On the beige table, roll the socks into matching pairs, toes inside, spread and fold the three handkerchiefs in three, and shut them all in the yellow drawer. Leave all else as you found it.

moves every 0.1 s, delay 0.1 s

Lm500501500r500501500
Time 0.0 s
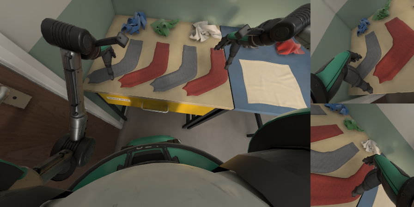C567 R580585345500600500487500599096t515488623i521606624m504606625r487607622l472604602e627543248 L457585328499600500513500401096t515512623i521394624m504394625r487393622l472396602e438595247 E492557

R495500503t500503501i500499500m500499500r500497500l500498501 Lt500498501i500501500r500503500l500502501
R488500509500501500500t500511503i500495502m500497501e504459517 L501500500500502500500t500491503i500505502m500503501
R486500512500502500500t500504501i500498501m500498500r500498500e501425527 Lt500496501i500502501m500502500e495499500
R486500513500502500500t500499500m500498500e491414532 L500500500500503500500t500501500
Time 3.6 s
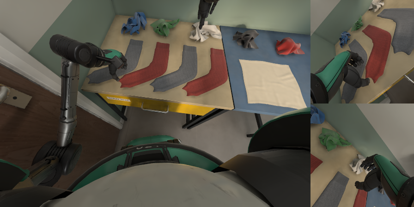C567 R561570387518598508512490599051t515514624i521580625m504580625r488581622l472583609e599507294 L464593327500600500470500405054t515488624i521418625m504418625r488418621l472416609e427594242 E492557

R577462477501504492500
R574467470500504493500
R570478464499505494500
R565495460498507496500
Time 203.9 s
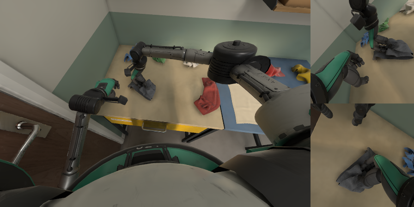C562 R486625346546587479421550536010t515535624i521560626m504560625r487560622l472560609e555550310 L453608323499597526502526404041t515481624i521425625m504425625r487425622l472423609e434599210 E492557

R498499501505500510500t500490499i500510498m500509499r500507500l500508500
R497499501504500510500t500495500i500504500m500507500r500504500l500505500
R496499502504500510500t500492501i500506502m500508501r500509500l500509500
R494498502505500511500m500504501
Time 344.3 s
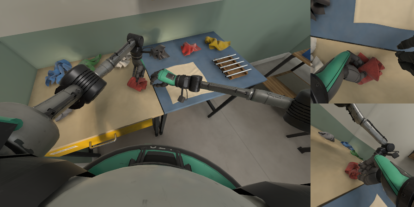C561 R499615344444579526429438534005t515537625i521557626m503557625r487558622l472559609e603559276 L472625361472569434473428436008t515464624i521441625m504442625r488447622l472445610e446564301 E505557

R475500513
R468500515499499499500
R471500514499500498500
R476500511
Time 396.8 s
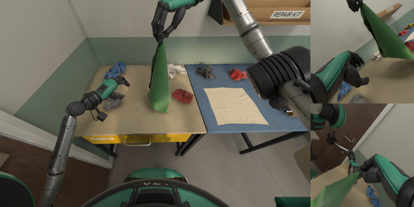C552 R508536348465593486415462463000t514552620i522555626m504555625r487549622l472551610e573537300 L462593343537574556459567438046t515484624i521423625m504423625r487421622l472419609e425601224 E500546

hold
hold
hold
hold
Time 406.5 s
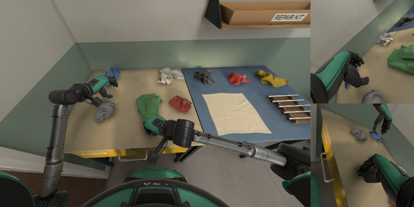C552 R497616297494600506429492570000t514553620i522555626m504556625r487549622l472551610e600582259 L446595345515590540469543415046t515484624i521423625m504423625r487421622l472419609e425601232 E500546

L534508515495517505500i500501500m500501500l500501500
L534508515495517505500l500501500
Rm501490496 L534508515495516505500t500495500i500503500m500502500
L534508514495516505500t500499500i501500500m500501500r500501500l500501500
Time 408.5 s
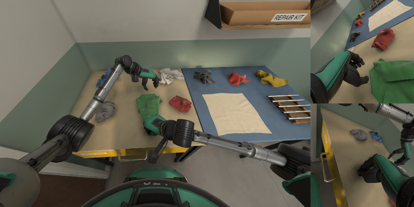C552 R498616297494600506429492570000t514553620i522555626m503556626r487549622l472551610e600582259 L494608365508600504408508461039t515480624i521426625m504426625r488425622l472423609e436580282 E500546

L485501475504504486500
L486501476504505486500
L488502478504505486500
L490503480504505486500t500501500i500499500m500499500
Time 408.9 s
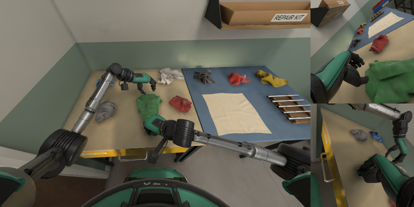C552 R498616297494600506429492570000t514553620i522555626m503556626r487549622l472551610e601582259 L490608357525597508409526467039t515480624i521426625m504426625r488425622l472423609e429588271 E500546

L492503483504504486500
L492503485504504486500
L493504486503505486500
L495505488503505486500l500499500
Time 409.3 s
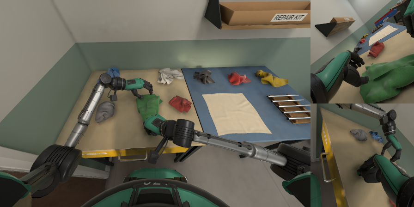C552 R498616297494600506429492570000t514553620i522555626m503556626r487549622l472551610e601582259 L487609349544589512414545475041t515481624i521425625m504425625r488425622l472423609e426593261 E500546

L496506491504505486500
L497506494504504487500
L500507495502503492500
L502509497
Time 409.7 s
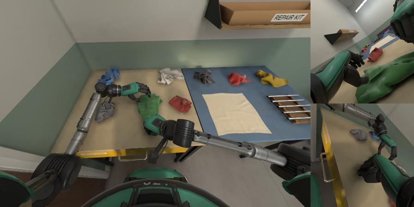C552 R498616297494600506429492570000t514553620i522555626m503556626r487549622l472551610e601582259 L486610345561578513424562484041t515481624i521425625m504425625r488425622l472422609e428596256 E500546

L504512497
L505515498
L506518498
L507518499
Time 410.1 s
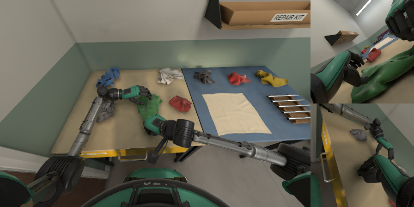C552 R498616297494600506429492570000t514553620i522555626m503556626r487549622l472551610e601582259 L487615344563576512425564485041t515481624i521425625m504425625r488425622l472422609e429597256 E500546

L505512499
L502504500
hold
hold
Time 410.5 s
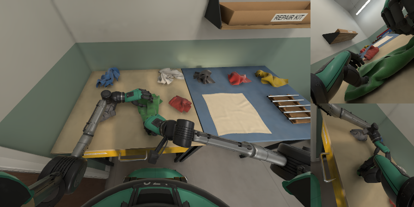C552 R498616297494600506429492570000t514553620i522555626m503556626r487549622l472551610e601582259 L489620344563576512425564485041t515481624i521425625m504425625r488425622l472422609e431598255 E500546

hold
hold
L499499500
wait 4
L505500500
L510500501
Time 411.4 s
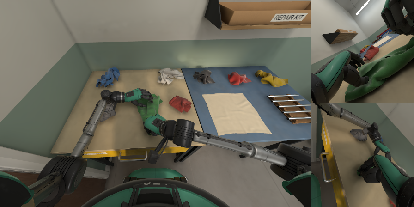C552 R498616297494600506429492570000t514553620i522555626m503556626r487549622l472551610e601582259 L489620344563577513425564485041t515481624i521425625m504425625r488425622l472422609e431597255 E500546

L513499501
L512499501e500499503
L509499501e497498503
L506500502e496498504
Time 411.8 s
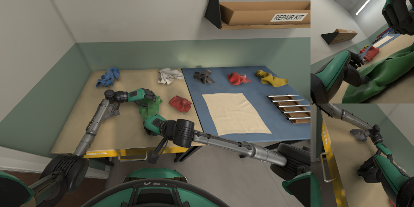C552 R497616297494600506429492570000t514553620i522555626m503556626r487549622l472551610e600582259 L494620345563577512425564485041t515481624i521425625m504425625r488425622l472422609e432597256 E500546

L504500503
L502499504
L501498507
L501497509
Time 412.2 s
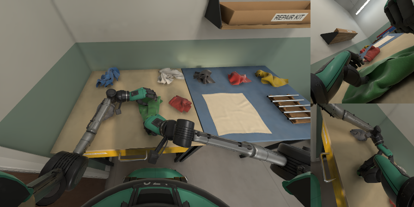C552 R498616297494600506429492570000t514553620i522555626m503556626r487549622l472551610e601582259 L495619346563577512425564485041t515481624i521425625m504425625r488425622l472422609e431597258 E500546

L501497510
L500497510
L500498507
hold
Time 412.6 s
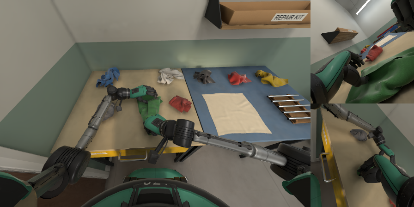C552 R498616297494600506429492570000t514553620i522555626m503556626r487549622l472551610e600582259 L495619350563576512425564485041t515481624i521425625m504425625r488425622l472422609e433595262 E500546

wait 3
Lt500498500i500502500m500502500r500502500l500502500
Lt500495500m500501500r500506500l500507500
Lt500498500m500502500r500503500l500503500
L499500500t500496500i500502500r500505500l500505500
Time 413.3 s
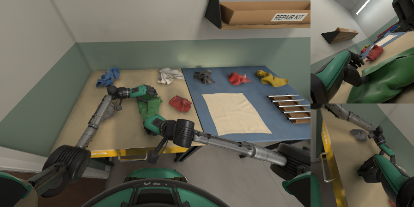C552 R498616297494600506429492570000t514553620i522555626m503556626r487549622l472551610e600582259 L495618351563576513425564485038t515479624i521426625m504426625r488427622l472425609e433595262 E500546

Lt501489498i500506499m500504499l500504500
Lt500498500i500504500m500504500r500501500l500502500
L500500500t500492498i500504499m500503499r500503500l500503500
Lt499504501i500500501m500501501r500499500l500499500
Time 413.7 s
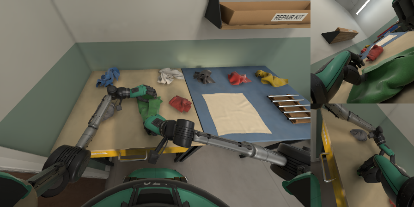C552 R498616297494600506429492570000t514553620i522555626m503556626r487549622l472551610e601582259 L495618351563576513425564485026t516471624i521431625m504430625r488431622l472430609e433595262 E500546

Lt500497500i500501500m500501500r500504500l500503500
Lt501492498i500504499m500502499l500503500
Lt500499500i500504500m500504500r500502500l500502500
L499500499t500498500i500502500m500501500r500503499l500503500
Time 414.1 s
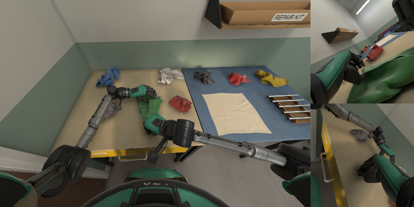C552 R498616297494600506429492570000t514553620i522555626m503556626r487549622l472551610e601582259 L495619351563576513425564485019t516467623i521434624m504432624r488435622l472433609e433595262 E500546

Lt499505502i500499501m500500501r500500499l501500500
Lt500501500i500501500m500501500r500502500l500502500
Lt501492498i500505499m500503499r500503500l500503500
L500500500t500499500i500503500m500504500r500501500l500501500
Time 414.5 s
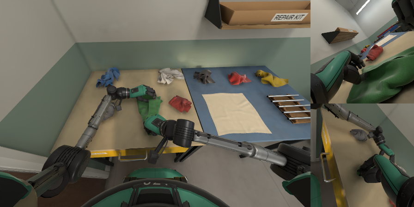C552 R498616297494600506429492570000t514553620i522555626m503556626r487549622l472551610e601582259 L495619350563576513425564485020t515470624i521435625m504434625r488436622l472434609e433595262 E500546

Lt500496499i500502500m500501500r500502500l500502500
Lt499504502i500499501m500500501r500499500l500499500
Lt500499500i500501500m500501500r500502500l500503500
Lt501492498i500505499m500503499r500504500l500504500
Lt500501500i500501500m500501500r500501500l500501500
L499500500t500494499i500503499m500501500r500503500l500502500
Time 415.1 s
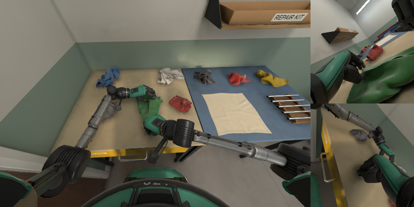C552 R498616297494600506429492570000t514553620i522555626m503556626r487549622l472551610e601582259 L495619350563576513425564485012t516465623i521439625m504437625r488440622l472438609e433595262 E500546

Lt499504502i500499501m500501501r500498500l500498500
Lt500501500i500501500m500501500r500502500l500503500
Lt500496498i500504499m500502499r500503500l500504500
Lt501487496i500508498m500504499r500505500l500505500
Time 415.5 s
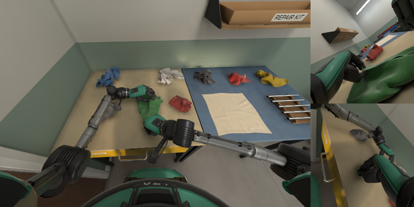C552 R498616297494600506429492570000t514553620i522555626m503556626r487549622l472551610e601582259 L494619350563576513425564485010t515465624i521440625m504438625r488440622l472438609e433595262 E500546

Lt501484495i500509498m500505499
Lt502481492i499510496m500506498
Lt503480491i499513495m500506498r500502500l500501500
Lt503480490i499514494m500505498l500502500
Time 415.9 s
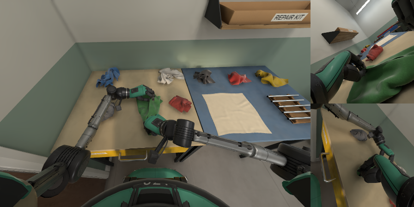C552 R498616297494600506429492570000t514553620i522555626m503556626r487549622l472551610e601582259 L494619350563576513425564485000t515456621i521444625m504443624r488445622l472443609e433595262 E500546

L499500500t504480490i499515494
Lt504480490i499516494m501505498r500502500l500502500
hold
Lt504480490i498517493m501506498
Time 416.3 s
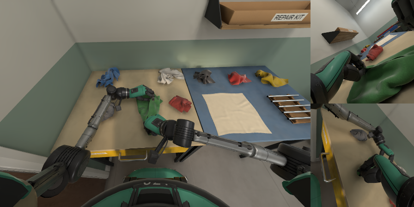C552 R498616297494600506429492570000t514553620i522555626m503556626r487549622l472551610e601582259 L494619350563576513425564485000t515454621i522443625m504444624r488447622l472445609e432595262 E500546

Ll500501500
Lr500501500
Lt505480490
hold
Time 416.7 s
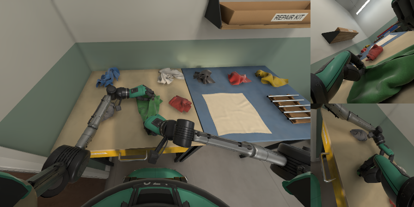C552 R498616297494600506429492570000t514553620i522555626m503556626r487549622l472551610e601582259 L494619351563576513425564485000t513453620i520443625m505444624r488448622l472446609e432595262 E500546

hold
Li500518493
Lm500507497
hold
Ll500501500
R500496500 L500496501r500501500
R500486502502498502500 L498483503500499500500
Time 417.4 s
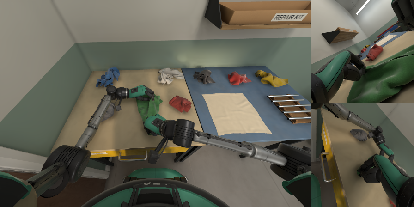C552 R498616297494600506429492570000t514553620i522555626m503556626r487549622l472551610e601582259 L494619351563576513425564485000t513453621i521444626m504444625r488449622l472447609e432595262 E500546

R501477504503496504500 L496471506500497500500
R502472507504495505500 L494465507500496500500
R502472507504494505500 L493466507500497500500
R502473509504494504500 L491468507500497500500
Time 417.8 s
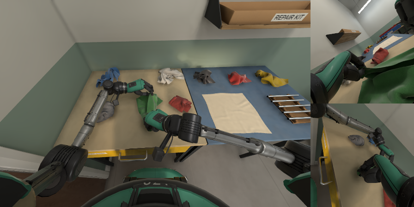C552 R498606299489599510426485566000t514553620i522555626m503556626r487549622l472551610e603579260 L492608353562577515425564482000t513453621i521444626m504444625r488450622l472448609e430594263 E500546

R503474510503494504500 L490469507500496500500
R505474512503493505500 L488471506500492499500
R507474513503491505500 L486472506500489499500
R510475515503489505500 L484473505500487500500
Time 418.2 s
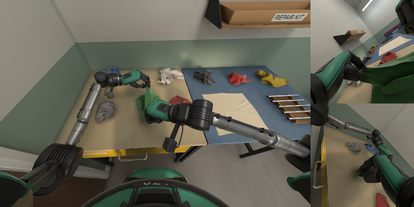C552 R499596303481597513422477558000t514553620i522555626m503556626r487549622l472551610e607573262 L488596355561576520427564476000t513453621i521444626m504444625r488450622l472448609e427592263 E500546

R512475518503489505500 L481472505501487500500
R514475520502489506500 L479474505500487500500
R515475521502489506500 L478476505500487500500
R515476522503489506500 L478476504500487500500
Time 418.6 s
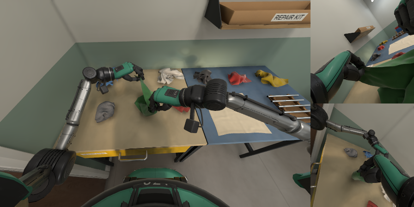C552 R504585311472595513415469544000t513553619i522554625m503556626r487549622l472551610e613564262 L480585358556577531433564463000t513453621i521444626m504444625r488450622l472448609e422593260 E500546

R513477522503490505500 L479477503500487500500
R511477523503490505500 L481477502500488500500
R510479523502489505500 L483478500500488500500
R508479523501490505500 L485479499500487500500
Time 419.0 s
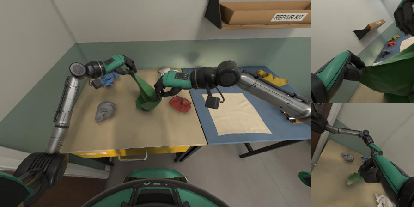C552 R508575320463592513413461529000t513553619i522554625m503556626r487549622l472551610e616558263 L472575359550577540440564452000t513453621i521444626m504444625r488450622l472448609e418592257 E500546

R506480524500491504500 L487480498500487500500
R505481524500491503500 L488480498500488500500
R504481525500491503500 L488480497499488501500
R504481526501491504500l500499500 L489481496499488501500
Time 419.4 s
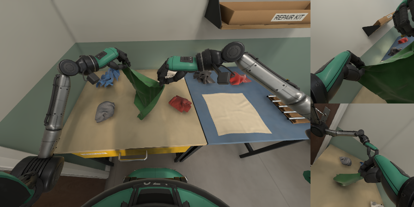C552 R511567329457590507412456517000t513554619i522554625m503556626r487549622l472551610e612559268 L466567359542577548450564442000t513453621i521444626m504445625r488450622l472448609e415592255 E500546

R504482527501491504500 L490481495499488501500
R504483528501491503500 L491482495499488500500t505480490
R503483529501491503500i498484493e478493525 L492482495500488500500
R502484529500492503500r500499500 L492483494500488501500
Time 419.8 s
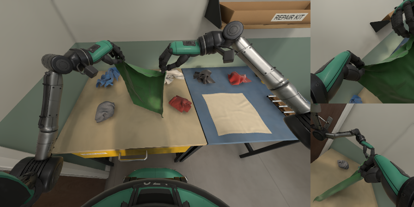C552 R512560340452588502413452505000t513554619i522554625m503556626r487549622l472551610e604559277 L462560357533578554460563433000t513453621i521443626m504445625r488450622l472448609e415592254 E500546

R502485530500492502500 L493484492499488501500t505480490i498519492m500507497
R501485531501492502500 L494484491499487501500
R500487527501492503500 L495487492499489500500
R499492516 L497492495500493500500
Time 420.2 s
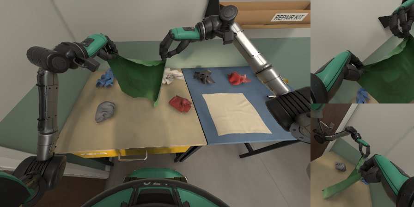C552 R513554352448585497415448495000t513554619i521554625m503556626r487548622l472550610e593555287 L459554354522578558472562427000t510452621i516443626m503444625r488450622l472448609e417593255 E500546

Lt508479490l500501500
L501499499500500501500
R501500499
Lm502508496r500501500
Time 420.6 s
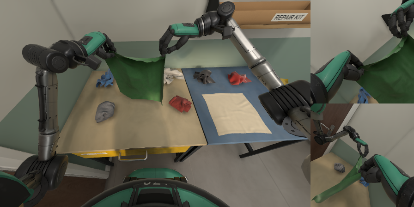C552 R512553355447585495416447492000t513554619i521554625m503556626r487548622l472550610e589553291 L458552353520578559475562426000t510452621i516442626m503444625r488450622l472448609e418593256 E500546

hold
L500500500
hold
hold
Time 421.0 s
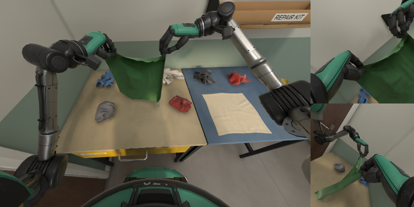C552 R512553355447585495416447493000t513554619i521554625m503556626r487548622l472550610e589553291 L458553353520579559475562426000t510452621i517442626m504444625r488451622l472449609e418593256 E500546

hold
R500500500500499500500
hold
hold
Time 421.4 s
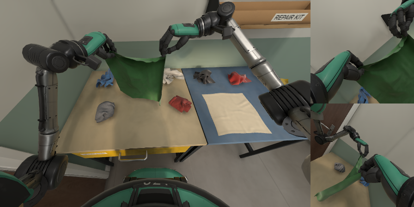C552 R512553355447585495416447492000t513554619i521554625m503556626r487548622l472550610e589553291 L458553353520579559475562426000t511452621i517442626m504444625r488451622l472449609e418593256 E500546

hold
hold
hold
hold
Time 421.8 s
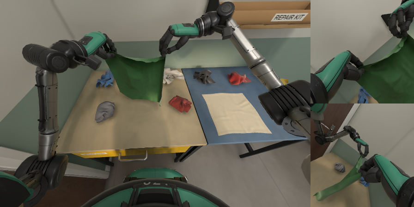C552 R512553355447585495416447492000t513554619i521554625m503556626r487548622l472550610e589553291 L458553353520579559475562426000t511452621i517442626m504444625r488451622l472449609e418593256 E500546

hold
hold
hold
hold
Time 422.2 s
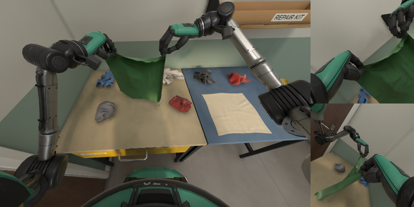C552 R512553355447585495416447492000t513554619i521554625m503556626r487548622l472550610e589553291 L458553353520579559475562426000t511452621i517442626m504444625r488451622l472449609e418593256 E500546

hold
hold
hold
hold
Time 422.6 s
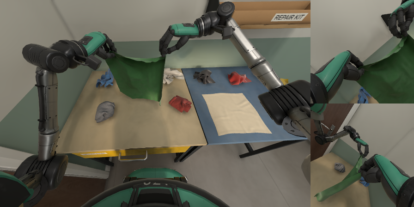C552 R512553355447585495416447492000t513554619i521554625m503556626r487548622l472550610e589553291 L458553353520579559475562426000t511452621i517442626m504444625r488451622l472449609e418593256 E500546

hold
hold
hold
hold
hold
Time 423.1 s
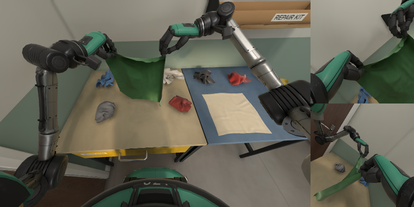C552 R512553355447585495416447492000t513554619i521554625m503556626r487548622l472550610e589553291 L458553353520579559475562426000t511452621i517442626m504444625r488451622l472449609e418593256 E500546

hold
hold
hold
R506498486500500499500 L505499503500506500500
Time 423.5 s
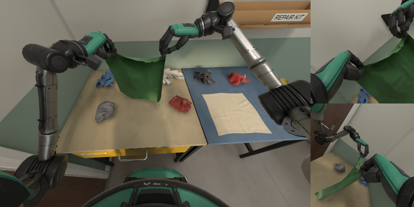C552 R512553355447585495416447492000t513554619i521554625m503556626r487548622l472550610e589553291 L458553353520579559475562426000t511452621i517442626m504444625r488451622l472449609e418593256 E500546

R511498473500500497500 L511499507500512500500
R514498467500500496500 L514498508500515500500
R512498467500500497500e527501481 L516498506500515500500
R511498468500500497500 L516498506500514499500
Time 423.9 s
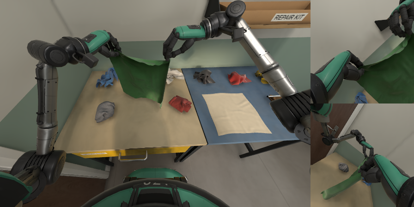C552 R517552345451587496413450492000t513554619i521554625m503556626r487548622l472550610e596555286 L463552356528579555463561430000t511452621i517442626m504444626r488451622l472449609e416590259 E500546

R509499469500500497500 L518498506500514499500
R508499470500499497500 L520499505500515500500
R506499470499499497500 L521499504500515500500
R505499471499499496500 L522500503500515500500
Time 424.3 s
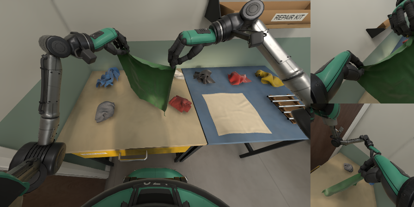C552 R520552333454589496411454492000t513554619i521554625m503556626r487548622l472550610e605555278 L471552358539579547449561439000t511452621i517442626m504443626r488451622l472449609e416587264 E500546

R503499471500500496500 L522500503500515499500
R502500472500500495500 L524500502500515500500
R500501473500500495500 L525500501500515500500
R499500474500499494500 L527501500500516501500m500510495
